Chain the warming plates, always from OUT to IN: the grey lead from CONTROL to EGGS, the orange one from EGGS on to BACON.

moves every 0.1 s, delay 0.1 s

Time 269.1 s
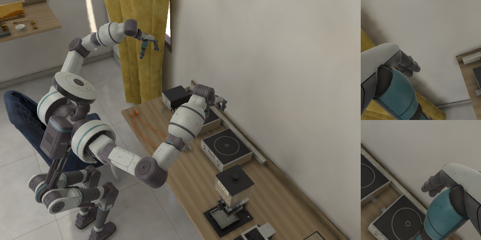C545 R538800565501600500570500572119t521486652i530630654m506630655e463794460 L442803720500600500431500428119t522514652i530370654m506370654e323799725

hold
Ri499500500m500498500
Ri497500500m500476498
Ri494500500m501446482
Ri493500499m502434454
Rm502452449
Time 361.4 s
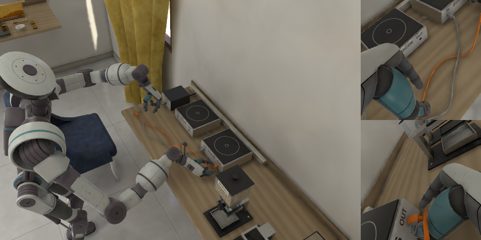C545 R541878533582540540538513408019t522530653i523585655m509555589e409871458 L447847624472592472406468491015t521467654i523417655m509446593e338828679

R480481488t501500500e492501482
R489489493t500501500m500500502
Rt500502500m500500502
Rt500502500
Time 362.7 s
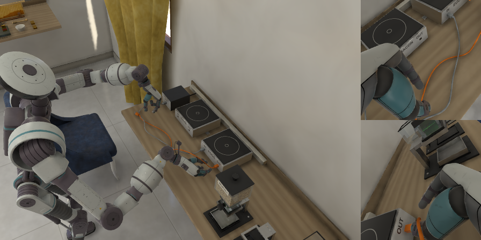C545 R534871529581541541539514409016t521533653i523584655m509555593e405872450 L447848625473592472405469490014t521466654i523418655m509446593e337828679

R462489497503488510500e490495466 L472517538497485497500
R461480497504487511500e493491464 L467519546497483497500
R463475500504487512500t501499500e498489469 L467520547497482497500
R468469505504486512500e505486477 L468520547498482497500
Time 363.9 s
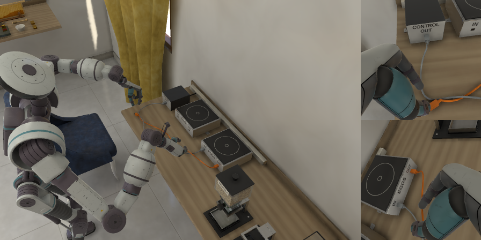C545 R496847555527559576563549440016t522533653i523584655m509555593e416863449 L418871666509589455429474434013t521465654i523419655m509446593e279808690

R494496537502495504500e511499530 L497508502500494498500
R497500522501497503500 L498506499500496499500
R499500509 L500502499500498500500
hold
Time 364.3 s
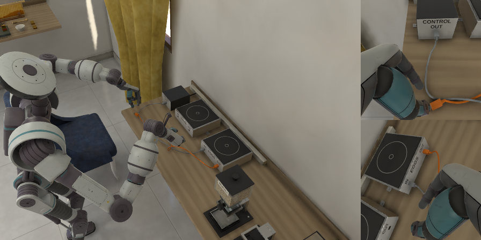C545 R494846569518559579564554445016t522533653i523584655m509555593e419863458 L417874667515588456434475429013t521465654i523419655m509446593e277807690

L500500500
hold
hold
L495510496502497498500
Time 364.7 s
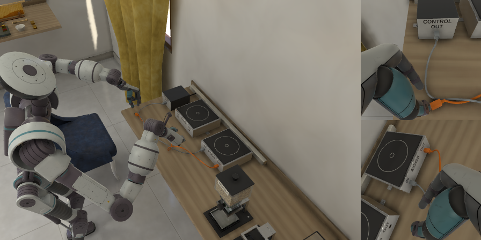C545 R494846568518559579564554445016t522533653i523584655m509555593e419863457 L417874667514589456434475429013t521465654i523419655m509446593e277807690

L490520491504494496500
L487525488505492496500
L490523490505493496500e493504497
L496519492503496497500
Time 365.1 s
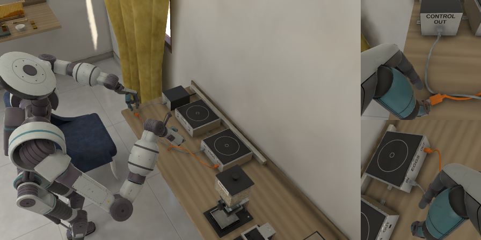C545 R494846568518559579564554445016t522533653i523584655m509555593e419863457 L414880665521590461438481424013t521465654i523419655m509446593e274808689

L501513494
L506508494
L508504493
L509501493
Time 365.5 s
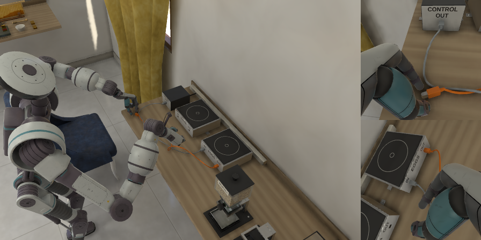C545 R494846568518559579564554445016t522533653i523584655m509555593e418863457 L415886662524590464441484421013t521465654i523419655m509446593e275813688

L508501493t500497500i500502500
L506502496t500494500i500505500
L503502498i501505500
Lt500494500i501505500
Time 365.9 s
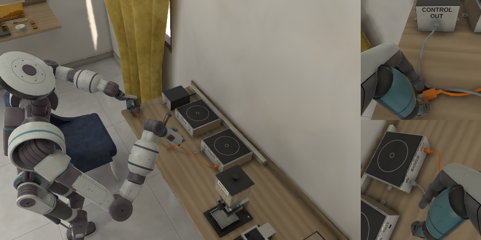C545 R494846568518559579564554445016t522533653i523584655m509555593e418863457 L417887660524590464441484421009t521463654i523422655m509446593e277817687

L500502499t500495500i501505500
L500502500t500495500i500505500
L500502500501500500500t500499500i500501500
L499502499503500498500t500495498i500504498m500500499
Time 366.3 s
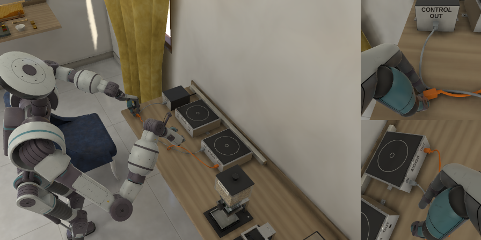C545 R493846568518559579564554445016t522533653i523584655m509555593e418863457 L417887660525590464441485421001t521458654i524427655m509446593e277817687

L499503498506500495500t501491497i501507497m500500496
L498503498508500494500t501488496i501509497
L498503499508500494500m500500496
L499503499505500496500m500500496
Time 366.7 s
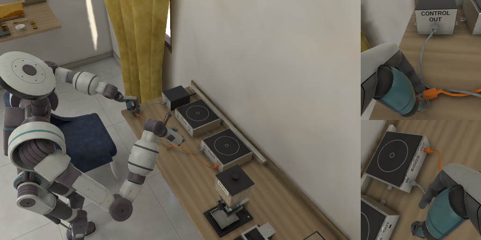C545 R493846568518559579564554445016t522533653i523584655m509555593e418863457 L417887659529591471440494420000t522457653i524428654m509446590e275818686

Lm500500496
Lt500490497m500500496
hold
Li502509497m500500496
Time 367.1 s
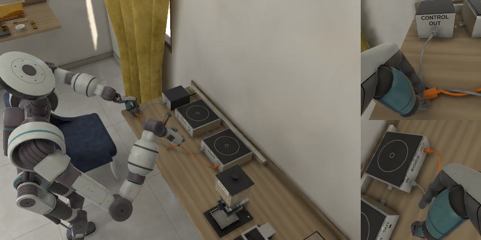C545 R493846568518559579564554445016t522533653i523584655m509555593e418863457 L417887659532591474440499420000t522456653i524428654m509445585e274819686

R499499504500499501500 L501499501501501499500t501485495i502515495
R497496512501497503500 L502492500500503497500t502479493i504521492m500500497
R494491525502494505500 L506480500500507495500t502482494i503518493m500499497
R490487539503491508500 L511469500501511492500t503486495i502513495
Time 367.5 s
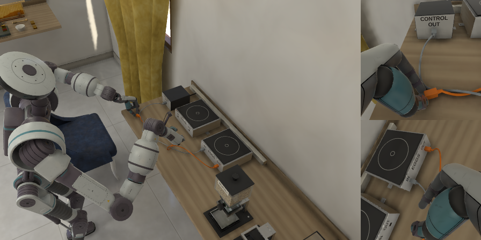C545 R492845571514558580564556448016t522533653i523584655m509555593e420862461 L418885659534590474438501422000t520453652i525431654m509445581e273816687

R487484548503489509500e516489541 L516464499501513490500t503489496i501511496
R487484552502488510500e517486543 L521464498501513490500t503486495i502513495
R487484552502488510500e516485544 L525464498501513490500t504484495i503515494
R487484552503489510500e514483543 L529464497501513490500t504482494i503517493
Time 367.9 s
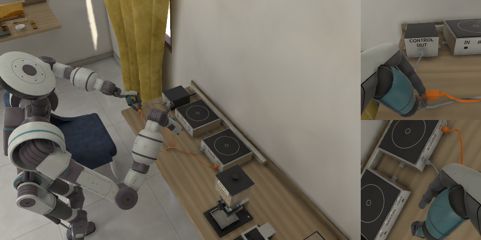C545 R487839591495556583563566459016t522533653i523584655m509555593e426857479 L425871658540587469426511434000t520453652i525431654m509444579e274810689

R487484551503489510500e519476533 L531464497500513490500t504480493i503518492
R487483551503488510500e523467525 L535462496500513490500i503519492
R487485550503488510500e527461518 L537462496501514489500
R486487550504488511500e527457515 L539461495501514489500
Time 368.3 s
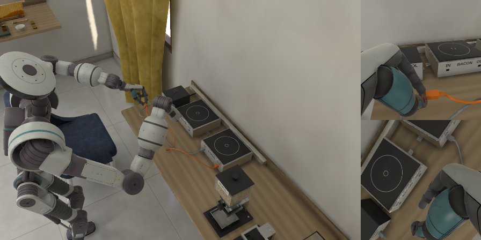C545 R481833609476552582560575470016t522533653i523584655m509555593e432849489 L436858657544582464418520447000t520453652i525431654m509444579e279810690

R487491547504488511500e524458514 L540461495501514489500
R487493543504487511500e517464519 L540459496501515488500
R489497535503488510500e508478523 L535463497501513489500
R491501525502491508500e501491522 L527470498500510491500
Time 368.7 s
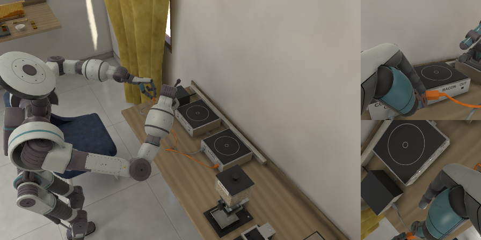C545 R474828628455543578551584483016t522533653i523584655m509555593e441833496 L452842654547577456412534465000t520453652i525431654m509444579e291811691

R494502515502494505500e498498515 L517481498500507494500
R497500506 L507490499t506483494i503516494
Lt506484495i503515495
Lt505491498i501508498m500500499
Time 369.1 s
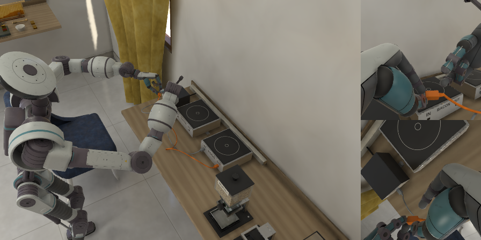C545 R471828636444537574546588490016t522533653i523584655m509555593e441830503 L460833654548573452412541475000t520453652i525431654m509444579e298811692

Lt504493498i500507498
hold
hold
hold
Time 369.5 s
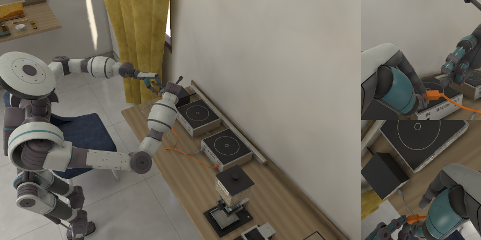C545 R471828636445537575546588490016t522533653i523584655m509555593e441830503 L460833653549573452413541475000t523454653i524430654m509444578e298811691

hold
hold
hold
hold
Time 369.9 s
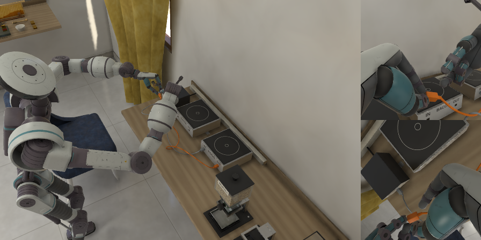C545 R471828635445537575546588490016t522533653i523584655m509555593e441830503 L460833653549573452413541475000t523454653i524430654m509444578e298811691

hold
hold
Lt500493498
hold
hold
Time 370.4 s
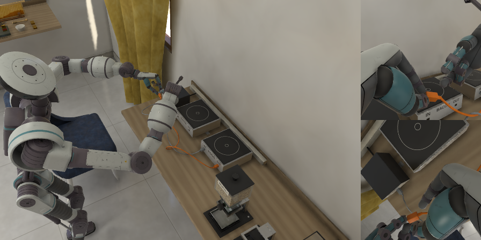C545 R471828635445537575546588490016t522533653i523584655m509555593e441830503 L460833653549573452413541475000t522454653i524430654m509444578e298811691

Lt501492498i501509497
hold
hold
hold
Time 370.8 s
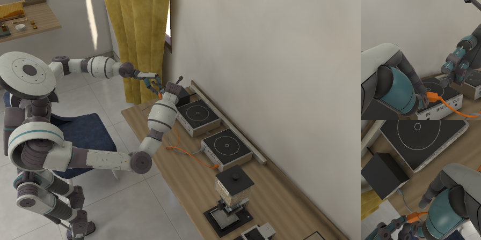C545 R471828635445537575546588490016t522533653i523584655m509555593e441830503 L460833653549573452413541475000t522454653i524431654m509444578e298811691

hold
hold
R499506501507499502500
R498511503514498503500
R498516503518498504500
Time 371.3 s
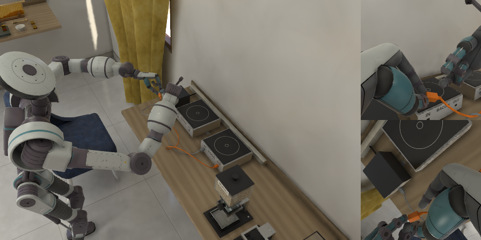C545 R470830636443529576544590498016t522533653i523584655m509555593e439835501 L459834653549573452413541475000t522454653i524431654m509444578e298811691

R498513503519498504500
R497514504518498505500
R496514507518498505500 L500500500
R497512509518498504500
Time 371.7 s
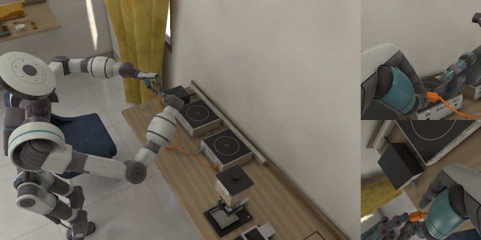C545 R469834638439506579538590522016t522533653i523584655m509555593e431848500 L460833653549573452413541475000t522454653i524431654m509444578e298811691

R496512509518498504500
R494509509512499503500
R492507509
R492503507
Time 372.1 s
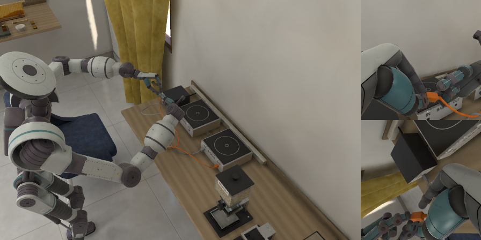C545 R467837642437491577535586538016t522533653i523584655m509555593e424855502 L460833653549573452413541475000t522454653i524431654m509444578e298811691

R491505503t500502500i500499500
R494503501t500505500i500496500
hold
Rt499504500i500496500
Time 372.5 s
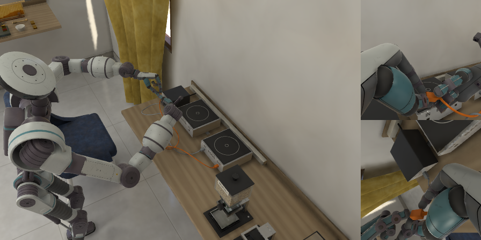C545 R464838643437491577535586538012t522536653i523582655m509555593e423857502 L460833653549573452413541475000t522454653i524431654m509444578e298811691

Rt500504500i501496500
Rt500504500i501496500
Rt500504500i500496500
Rt500504500i500496500
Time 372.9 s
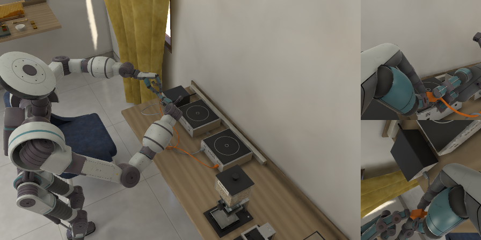C545 R465838643437491577534586538005t522540653i524577655m509555593e423857502 L460833653549573452413541475000t522454653i524431654m509444578e298811691

Rt499500500i499500500
Rt501511496i502489496m500500498
Rt502524491i504477491m500499496
Rt504532486i506469486
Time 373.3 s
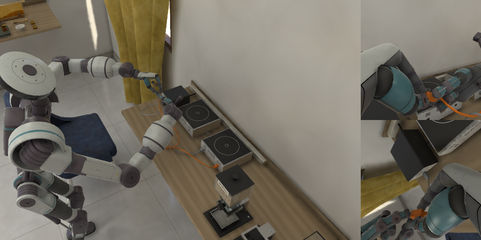C545 R464838643437491577534586538001t522543653i524575654m509555591e423857502 L460833653549573452413541475000t522454653i524431654m509444578e298811691

R500500500t504531487m500500496
Rm500500496
R500500500m500500496
Rm500500496 Lt501493498
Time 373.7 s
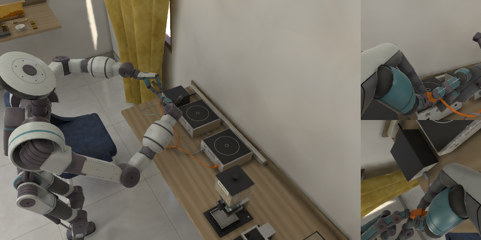C545 R464838643437491577534586538000t521544652i524575654m509554586e423857502 L460833653549573452413541475000t522454653i524431654m509444578e298811691

Lt500497499i500504499
Rm500500496 L499500501t500501500i500499500
hold
Rm500500496 Li500499500
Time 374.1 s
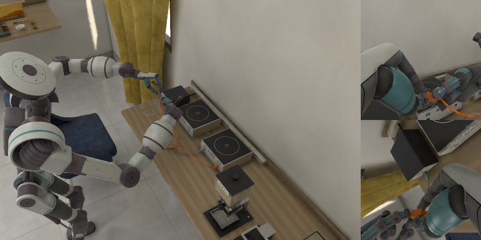C545 R464838643437491577534586538000t521544652i524575654m509554582e423857502 L459833653549573452413541475000t522455653i524429655m509444578e298811691

L498496502t500501500i500499500
L495491506t500502500i500498500
Rm500501499 L490483511t500506500i499494500m500500502
L485478515t500509500i499491500m500503505
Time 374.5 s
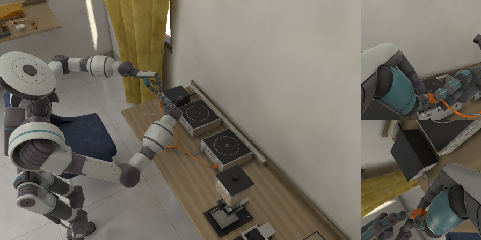C545 R465838643437491577534586538000t521544652i524575654m509555579e423857502 L458830656549573452413541475002t522458653i524427655m509444578e296809692

R500502500499502498500 L487473512t500509500i499491500m500500507
R501505499497505496500 L494472505500501500500i499494500m500502506
R503509497495508494500 L501474497m500500508
R504513496493511491500 L504478495500501500500
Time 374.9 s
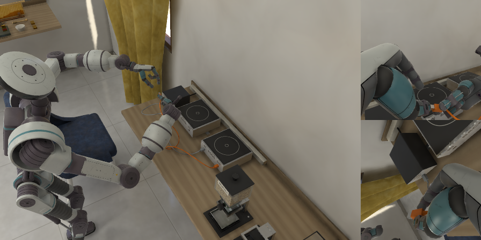C545 R465840643442497581541585532000t521544652i524575654m509555579e423857500 L454819658548573451413542475014t522466653i523417655m509447587e293804693

R505515495492514490500e501504481 L503486496m499499505
R503516495492515489500
R502515495492514489500 Lm500499502
R501516496492514489500
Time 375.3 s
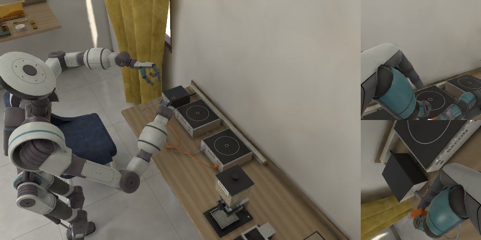C545 R467847641457512590556581516000t521544652i524575654m509555579e423859494 L455816657548573451412541476015t522467653i523417655m508446591e294803693

R502516497492514490500
R503517496492514490500
R503517496491514489500
R502517496491515489500
